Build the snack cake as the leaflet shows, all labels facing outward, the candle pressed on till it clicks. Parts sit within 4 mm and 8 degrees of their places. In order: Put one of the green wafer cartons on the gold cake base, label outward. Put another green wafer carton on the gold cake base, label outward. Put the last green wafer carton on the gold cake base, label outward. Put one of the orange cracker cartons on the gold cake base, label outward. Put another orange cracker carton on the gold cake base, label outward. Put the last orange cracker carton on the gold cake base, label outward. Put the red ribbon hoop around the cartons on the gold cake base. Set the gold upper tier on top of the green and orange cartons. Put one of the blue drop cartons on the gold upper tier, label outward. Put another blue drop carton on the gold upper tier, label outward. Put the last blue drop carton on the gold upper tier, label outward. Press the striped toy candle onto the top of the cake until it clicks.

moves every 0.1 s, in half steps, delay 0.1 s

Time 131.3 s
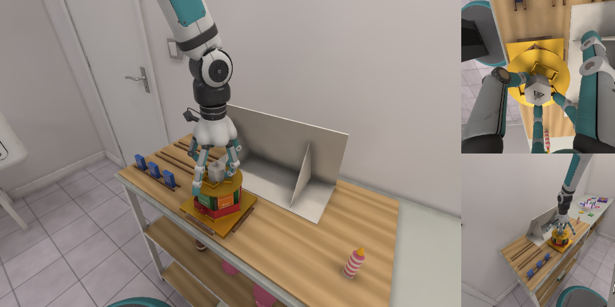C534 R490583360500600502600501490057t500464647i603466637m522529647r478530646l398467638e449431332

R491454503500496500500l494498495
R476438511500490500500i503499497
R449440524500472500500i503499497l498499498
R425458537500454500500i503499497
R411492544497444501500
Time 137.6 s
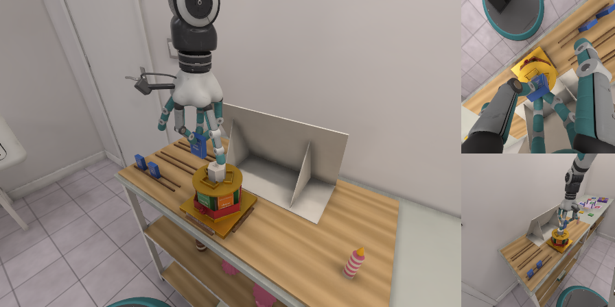C534 R483558353491599507560500580015t500486646i591470644m509513646r491513646l405469643e433416318

R507558497
R499552504
R497538505
R497524501
R498512499
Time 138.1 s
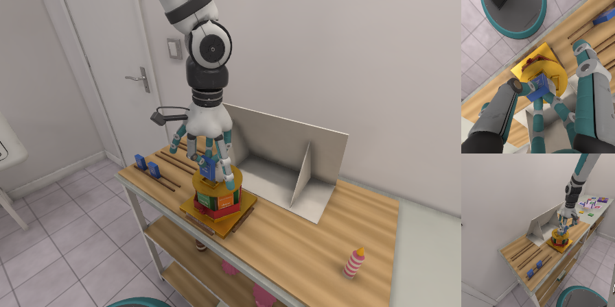C534 R486573352491599507560500580015t500486646i589471645m509513646r491513646l405469643e444424323

Rm499492496r500493497
hold
hold
hold
hold
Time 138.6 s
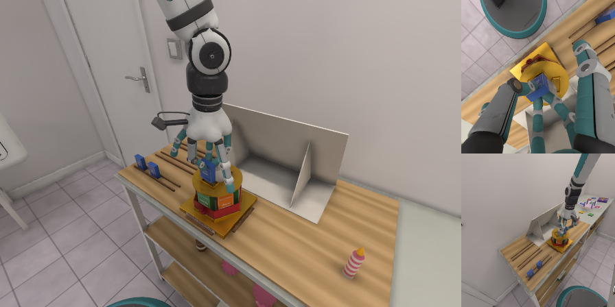C534 R486575352492599507560500580014t500485646i589471645m509512646r491512646l405469643e445425323

R497498498
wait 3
R502502501
R502504504501500503500m500492497
R501506506
R502506504
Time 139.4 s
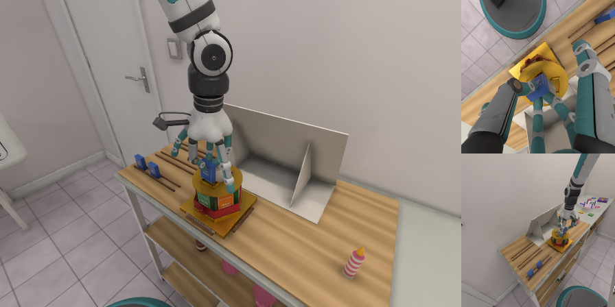C534 R486575353491599507560500580015t500485646i589471645m509512646r491513646l405469643e446425324

R503506499
R503506492500498500500
R502506489
R501506491
R498506499495500497500
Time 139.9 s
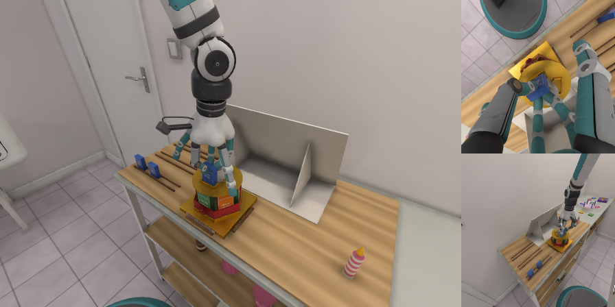C534 R487578352490599507560501580015t500485646i589471645m509512646r491512646l405469643e448427325

R494506506488498492500
R492506509487498491500
R493504507490498493500
R495500504495498497500
hold
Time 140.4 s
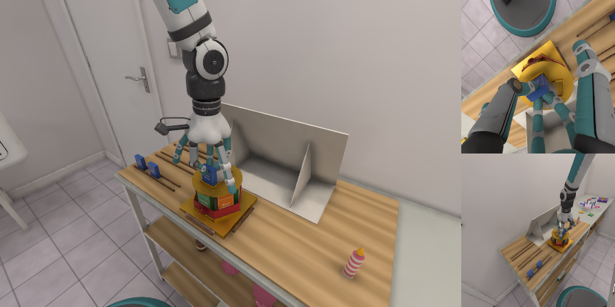C534 R486579354496600498559504581014t500485646i589471645m509512646r491512646l405469643e447428329

hold
R499496497t500508496m500494498r500496498
R499494497t500503499m500498500r500499500
R499494497t500499500m500501500r499500500
R498496499r499500500
Rt500499499m501500499r499501499
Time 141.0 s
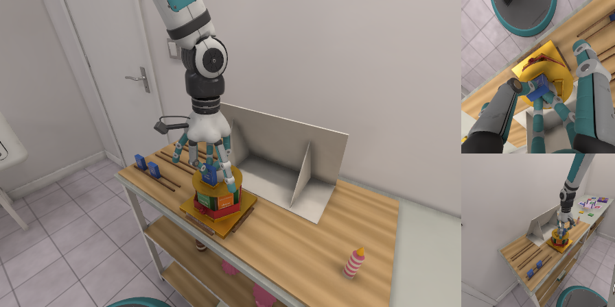C534 R486579354496600498559504581016t500484647i589471645m509513647r491513646l405469643e446427329

Rm502501500r499501500
R499492497t500497500m503502500r498503500
R498482499t500493500i508497496m504505500r496505500l494498496
R493464503t500490500i513496492m506508500r494508500l490497493
R485446509t500489500i514495491m507510501r493510501l490497493
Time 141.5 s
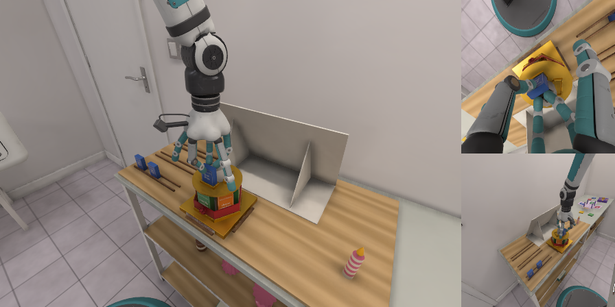C534 R486577354496600498559504581024t500480647i591471645m512515646r488516646l404469642e445426328

R458442527t500493500i513496491r495507501l491497493
R432448549502500501500i511496492m503504500l492498493
R414476561503500502500i508497493l494498494
R408508567507500504500
R409534565507500504500i502499498l497499498
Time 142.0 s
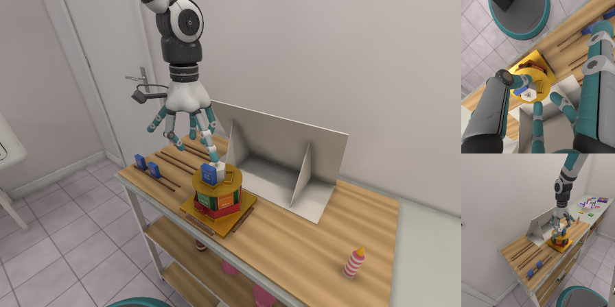C534 R475565362496600498559504581046t500469647i610464632m518525647r482525647l391465633e431418327

R416552559507500504500i503499498
R419564557507500507500i504499496
R423572555507500507500i502500498
R426576554508500505500
R428574551507502504500
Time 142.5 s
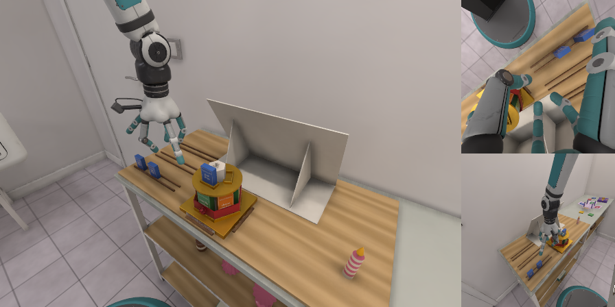C534 R448579381491600504559502581046t500469647i612463629m518525646r482525647l387463629e429425343

R434568545505502503500
R442558541505500503500
R460540529
R476524515
R491510506
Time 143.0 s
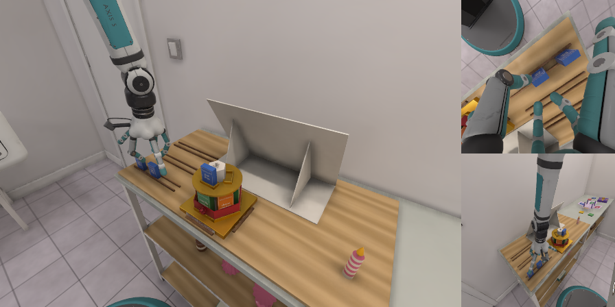C534 R431596393489599507559501581046t500469647i613464629m518525646r482525647l387463629e425437360

hold
hold
hold
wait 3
R502500497
hold
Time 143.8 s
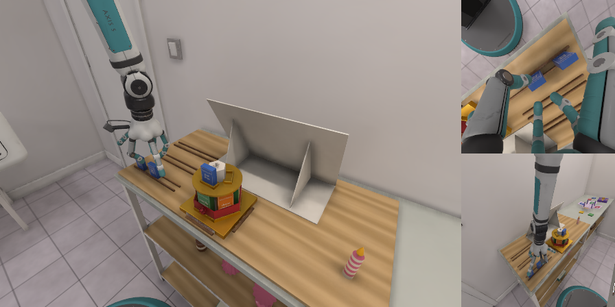C534 R430598394488599508559501581046t500469647i613464629m518525646r482525647l387463629e425439361

hold
hold
R499506497t500504500m498498500r502497500
R498516499t500505500m497497500r503496500
R497530501t500505500m497497500r503496500
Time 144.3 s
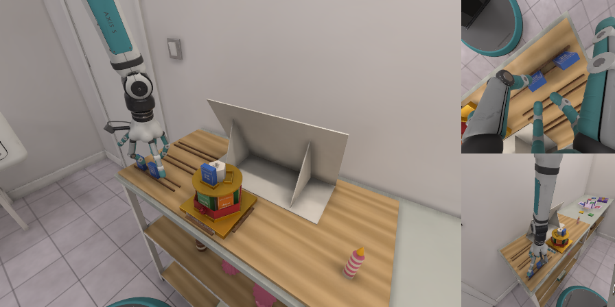C534 R430599394488599508559500581045t500470647i613464629m518525646r482525647l387463629e425439361

R497538501t500505500m497496500r503496500
R497532501t500505500m498496500r503496500
R498520499t500505500m498496500r503496500
R500508500t500505500m497496500r503495500
Rt500505500m497496500r503495500
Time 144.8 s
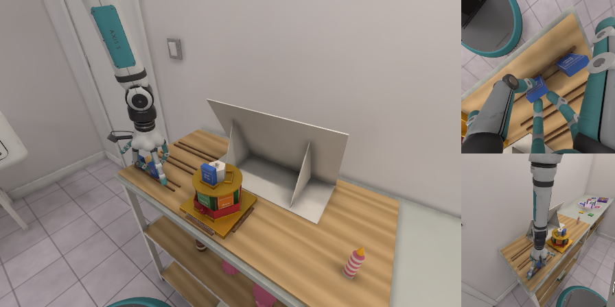C534 R430607395488599508559501581028t500479647i613464629m514519647r487518647l387463629e427446366

Rt500505500m497496500r503495500
Rt500505500m497496500r504495500
Rt500505500m497496500r504495500
Rt500500499m497496500r501499499
Rt500504497m499498498r502496497
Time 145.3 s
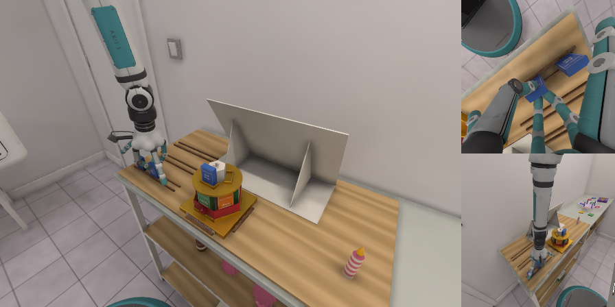C534 R430607395488599508559500581017t500485648i613464629m510514647r491513648l387463629e427447366

Rt500507496i496501503m498496497r504494496l503501503
Rt500511495i494502505m497495496r505492496l506502505
Ri494502505r504492496l506502505
R501490496i494502505l506502505
R501476496i494502505m497494497l506502505
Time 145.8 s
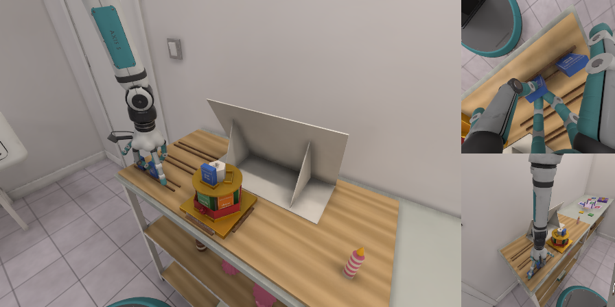C534 R430607395488599508559501581015t500486647i607465634m509513646r492513647l393465634e427447366

R506458494501498498500i494502504l506502505
R513440492502492501500i494502504m498494497r503491495l506502504
R524426482501476503500i493502504
R539418473502460501500t500509495i493502504l503501502
R546418466502446501500i493502504l505501503
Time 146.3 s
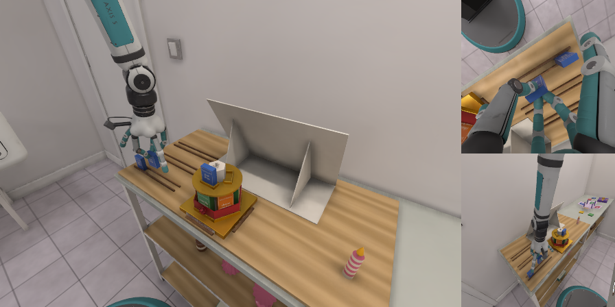C534 R433592393487599507548500588014t500486647i597468640m509513646r492512647l401468640e426436358

R550424461501438503500
R553430456499436504500i495502503r502491496l503501501
R555432453498436503500
R556436448499436502500m499494497l502501501
R557440446499436502500l504502502
